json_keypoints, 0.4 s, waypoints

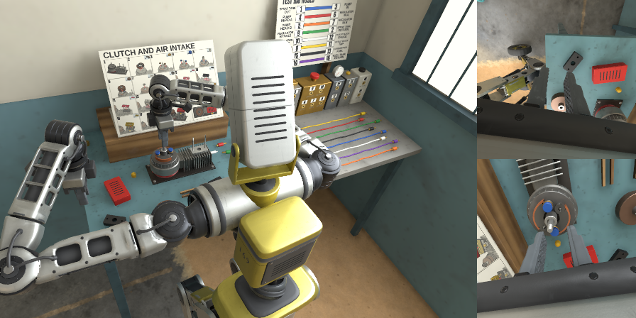R 478 88 929, 1 0 -100, -100 7 -1, 31. L 286 375 978, 0 0 -100, 97 -26 -1, 23. Base. Camera -381 362 1696, 60 -42 -68, -49 -87 10
{"right": {"points": [477.0, 88.0, 1049.0, 503.7, 86.2, 929.3, 453.2, 89.7, 928.7]}, "left": {"points": [286.2, 374.3, 1097.7, 306.4, 369.1, 977.6, 264.8, 380.2, 977.9]}, "base": [0.0, 0.0, 0.000]}

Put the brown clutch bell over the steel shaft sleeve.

{"right": {"points": [348.1, 129.7, 997.5, 375.8, 128.1, 877.7, 321.8, 131.8, 877.4]}, "base": [0.1, 0.0, 0.000]}
